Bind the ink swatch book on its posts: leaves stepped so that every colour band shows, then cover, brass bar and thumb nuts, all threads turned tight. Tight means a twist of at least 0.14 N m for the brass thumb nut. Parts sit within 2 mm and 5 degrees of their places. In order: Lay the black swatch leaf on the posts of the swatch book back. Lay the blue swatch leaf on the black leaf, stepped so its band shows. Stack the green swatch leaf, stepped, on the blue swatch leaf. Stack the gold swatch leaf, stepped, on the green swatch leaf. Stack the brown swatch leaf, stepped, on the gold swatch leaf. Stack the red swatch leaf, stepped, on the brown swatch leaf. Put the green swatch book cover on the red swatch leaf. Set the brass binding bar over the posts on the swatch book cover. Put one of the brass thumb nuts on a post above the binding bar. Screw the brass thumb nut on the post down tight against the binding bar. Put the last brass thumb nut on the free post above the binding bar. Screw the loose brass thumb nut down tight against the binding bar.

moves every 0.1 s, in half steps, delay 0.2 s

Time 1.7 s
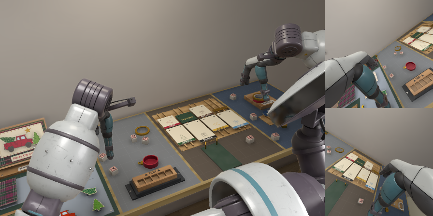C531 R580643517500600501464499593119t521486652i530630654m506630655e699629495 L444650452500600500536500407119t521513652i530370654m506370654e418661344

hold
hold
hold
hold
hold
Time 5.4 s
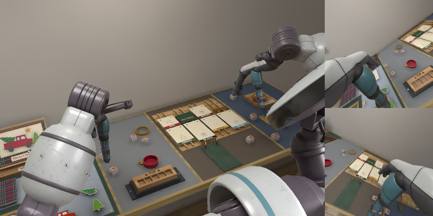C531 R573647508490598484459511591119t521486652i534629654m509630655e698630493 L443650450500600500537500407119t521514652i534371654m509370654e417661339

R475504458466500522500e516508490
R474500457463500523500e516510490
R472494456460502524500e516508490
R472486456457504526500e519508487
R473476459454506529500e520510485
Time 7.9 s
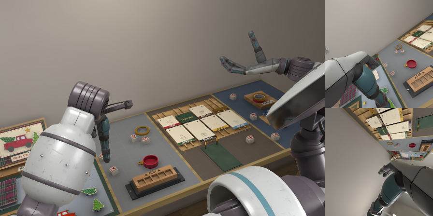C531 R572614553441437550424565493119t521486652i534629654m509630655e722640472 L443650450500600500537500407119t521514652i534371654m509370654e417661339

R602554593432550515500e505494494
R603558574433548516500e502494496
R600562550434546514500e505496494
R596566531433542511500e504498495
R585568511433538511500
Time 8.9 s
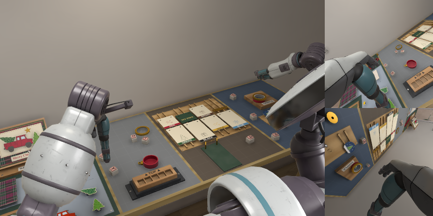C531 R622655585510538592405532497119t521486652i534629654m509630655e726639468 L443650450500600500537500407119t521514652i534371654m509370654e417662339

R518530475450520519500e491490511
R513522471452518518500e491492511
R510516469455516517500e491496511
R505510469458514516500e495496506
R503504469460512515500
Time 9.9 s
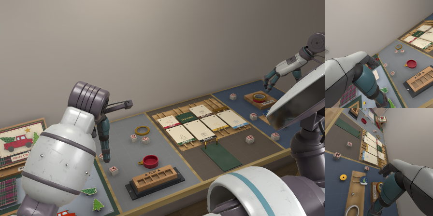C531 R629668568508596527401505511119t521486652i534629654m509630655e722637472 L443650450500600500537500407119t521514652i534371654m509370654e417661339

R499490482480504506500e496494505
R499490484484504506500e496496505
R500494487487502505500e500496500
R500496491489502504500
R501496494492500503500
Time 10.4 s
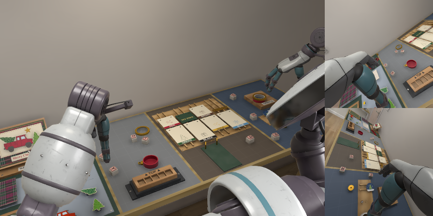C531 R628666561502600506401501515119t521486652i534629654m509630655e722636473 L443650450500600500537500407119t521514652i534371654m509370654e417661339

R499496497
hold
hold
hold
Le498482486
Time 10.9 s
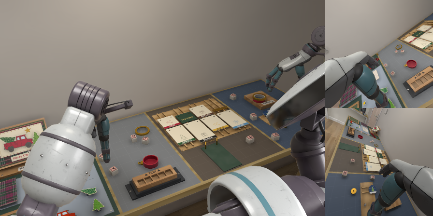C531 R628665559500600500401499515119t521486652i534629654m509630655e721636473 L443650450500600500537500407119t521514652i534371654m509370654e417661339

Le496456470
Le497442459
Le500442462
Le501448465
Le502452468
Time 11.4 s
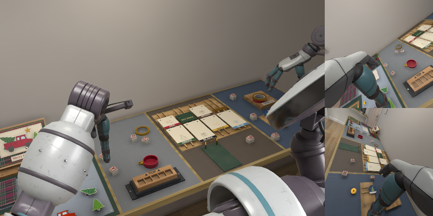C531 R628665559500600500401500515119t521486652i534629654m509630655e721636473 L443650450500600499537499407119t521514652i534371654m509370654e416654334

Le503456475
Le503464479
Le503470484
Le502476486
hold
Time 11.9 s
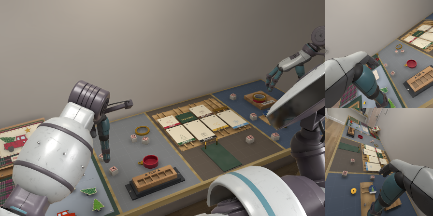C531 R628665559500600500401500515119t521486652i534629654m509630655e721636473 L443650450500600500537500407119t521514652i534371654m509370654e417642327

Le500482491
hold
L500498500
Le500490496
hold
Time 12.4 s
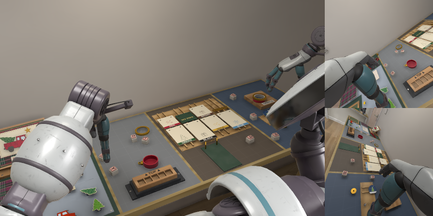C531 R628665559500600500401500515119t521486652i534629654m509630655e721636473 L443650450500600500537500407119t521514652i534371654m509370654e417638325

Re502498501 Le503488495
hold
hold
Re502500501 Le501494498
hold
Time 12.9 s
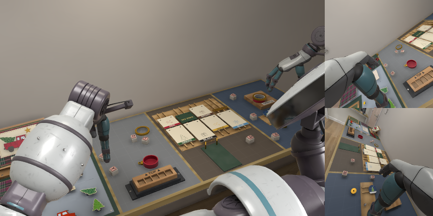C531 R628665559500600500401500515119t521486652i534629654m509630655e721635473 L443650450500600500537500407119t521514652i534371654m509370654e418636324

hold
Le500494500
hold
Le500494500
L500500500
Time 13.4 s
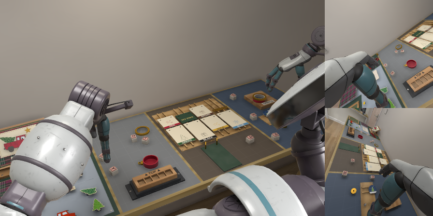C531 R628665559500600500401500515119t521486652i534629654m509630655e721635473 L443650450500600500537500407119t521514652i534371654m509370654e418635323

hold
hold
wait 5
R500500500500502500500t500502501i500494501m500497500 L512502508500508500500t500498501i500505501m500503500
Rt500506501i500491501m500494500 L525506518500518500500t500494501i500509501m500506500
Rt500509501i500489500m500491500 L539510531500526500500t500491501i500511500m500509500
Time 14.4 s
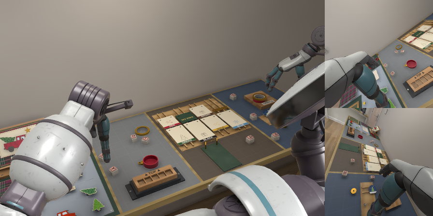C531 R628665559500600500401500515119t521486652i534629654m509630655e721635473 L443650450500600500536500407119t521514652i534371654m509370654e418634323

Rt500511501i500490500m500490500 L551514543500530500500t500489501i500510500m500510500
Rt500511501i500490500m500489500 L567518555500532500500t500489501i500504500m500511500
Ri500490500m500489500 L581522564500534500500i500503500m500505500
Ri500489500m500489500 L586524566500534500500m500504500e492536604
Rt500501498i500489500m500489500 L586524566500532500500t500504498i500501500m500501500e497534607
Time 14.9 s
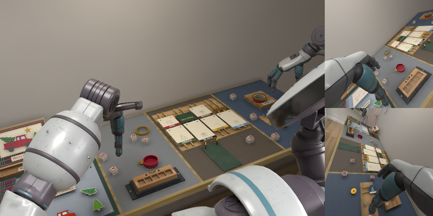C531 R628665559500600501401500516092t522501656i534612655m509616654e721635473 L457654461500600500511500401094t522499656i534385655m509384654e415639336

R502500501t500505499i500489500m500489500 L585522568500532500500t500498501i500505501m500506500e502532606
Rt500508499i500489500m500489500 L585522568501532498500t500501499i500501500m500501500e510532608
Rt500510500i500489500m500489500 L586522566501534498500t500499500m500501500e515532606
Rt500510500i500495500m500489500 L586524566500534500500t500491500i500503500m500504500e520532606
Rt500511500i500496500m500495500 L585524568500532500500t500501500i500499500m500499500e527530609
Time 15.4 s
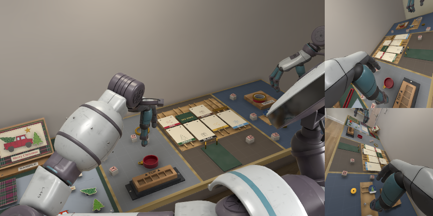C531 R629665559500600500401500516067t522509653i534594655m509598655e721635473 L480660480500600499480499402089t522498654i534388655m509388654e415649365

Rt500511500i500498500m500495500 L585522568501532498500t500501499e531528605
Rt500511500 L586522566501532498500e535526600
Rt500506499i499495499m500495499 L586522566503532499500e541522598
Rt500499500i500499500m500499500 L586524566503532499500i500499500
Rt500501500i500501500 L586524566500534500500
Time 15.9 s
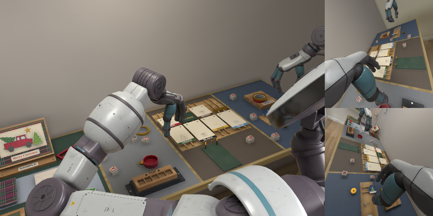C531 R629665559500600500401500516043t522525653i534588655m509588655e721635473 L504666498500600499451499413090t522497653i534387655m509387654e422656394

Rt500504500i500499500m500499500 L585522568500534500500
Rt501516498i499494499m500494498 L585524568503532499500
Rt500502500i500501500m500501500 L581534564503532499500e559516578
L575546557500532500500
L555564543500532500500
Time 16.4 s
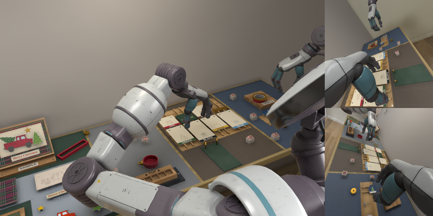C531 R629665560500600500401500516030t522534652i533584654m509584653e721635473 L527673516500600499426499432090t522498653i534387655m509387654e437662421

L534578527503532499500
L512576512503526499500
L501560503501520498500
L498540499
L501522498500504500500
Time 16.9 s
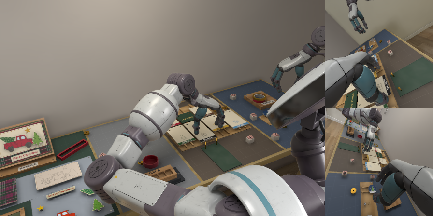C531 R628665560500600500401500516039t522528653i533588654m509588654e721635473 L537691525500600499411499455090t522498653i534387655m509387654e449671432

L501510498
hold
hold
hold
L500508500
L498518499e495504491
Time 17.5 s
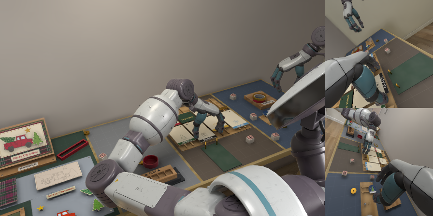C531 R629665559500600500401500516039t522528653i533588654m509588654e721635473 L537696524500600499409499458090t522498653i534387655m509387654e450674431

L496532498503498499500e493510486
L496538500
L497534501
L498518504
L499514502500500500500m500499501
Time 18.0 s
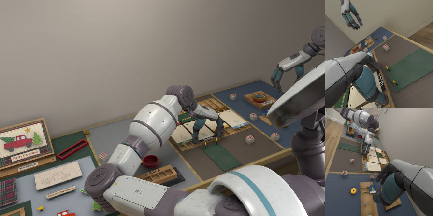C531 R629665559500600500401500516039t522528653i533588654m509588654e721635473 L537702524500600500410501457090t522498653i534387655m509387654e449676429

hold
Lt499499501m500498501
hold
Lm500497501
L499516502500500500500
Lt499499500
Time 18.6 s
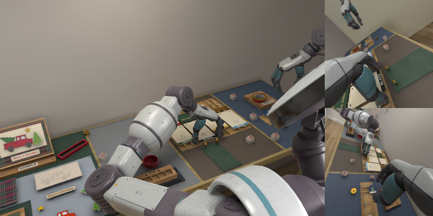C531 R629665559500600501401500516039t522528653i533588654m509588654e721635473 L537702525500600501410501457090t522498654i534387655m509388654e449677429

L499514502
L498506504m500496501
L499498502i500501500m500501501
L499498502t500496500i500504500m500505500
L500498500m500505500
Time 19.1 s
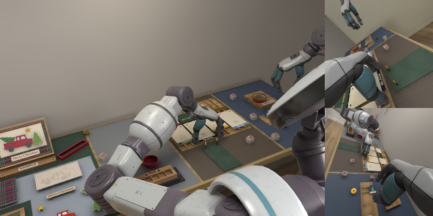C531 R629665559500600501401500516039t522528653i533588654m509588654e721635473 L537702525500600501410501457090t521497654i534387655m509387655e449677429

Li500504500m500505500
Lt500497500i500504500m500504500
Lt500497500i500504500
Lt500501500i500499500m500500499
Lt500501500i500498500
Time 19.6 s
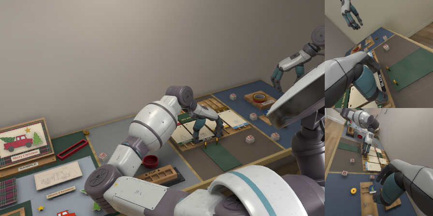C531 R629665559500600500401500516039t522528653i533588654m509588654e721635473 L537702525500600501410501457080t522493654i534392655m509393655e449677429

hold
L502500496t500499500i500501500m500501500
L504500491
L507500485
L508498482
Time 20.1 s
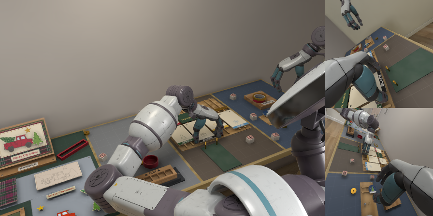C531 R629665559500600500401500516039t522528653i533588654m509588654e721635473 L537702524500600501410501457081t522494654i534392655m509393654e449677429

L510498478m500501500
L508500477
L506500483
L505500489
L504500495
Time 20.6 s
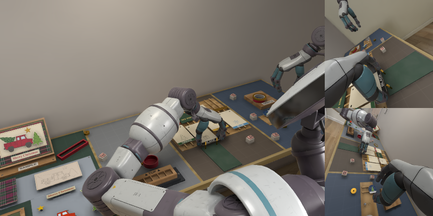C531 R629665559500600500401500516039t522528653i533588654m509588654e721635473 L539701519500600501410501457080t522494654i534392655m509393654e447678426

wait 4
Lm500501500
Lt500501500i500499500m500499500
hold
Lt500502500i500498500m500498500
Lt500502500i500498500m500498500
Lt500503500i500496500m500494500
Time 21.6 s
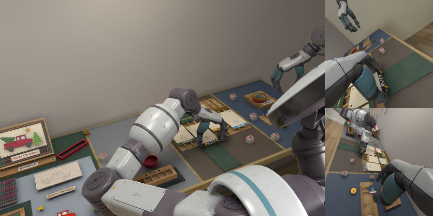C531 R629665559500600500401500516039t522528653i533588654m509588654e721635473 L540701518500600501410501457081t522494654i534392655m509393654e447678426

Li500496500
hold
hold
L497500503
L494500508
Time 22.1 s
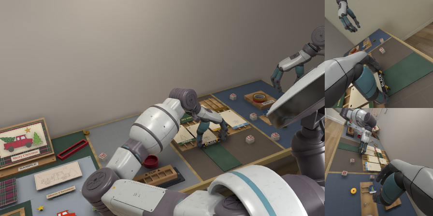C531 R629665559500600500401500516039t522528653i533588654m509588654e721635473 L540701518500600501410501457090t521497654i534387655m509387654e447678426

L490502517500502500500
L483502527
L483504527500502500500
L488504516
L495504506t500498500i500502500m500504501
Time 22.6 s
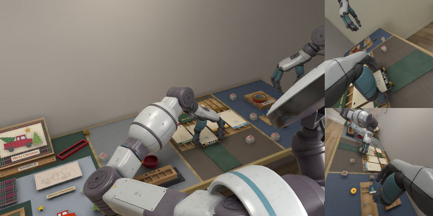C531 R629665559500600500401500516039t522528653i533588654m509588654e721635473 L537701523501600501409501458090t521497654i534387655m509387654e448678427

L498502504t500496500i500504500m500505501
Lm500505500
Lt500496500i500504500m500505500
Li500504500m500505500
Lt499496500i500504500
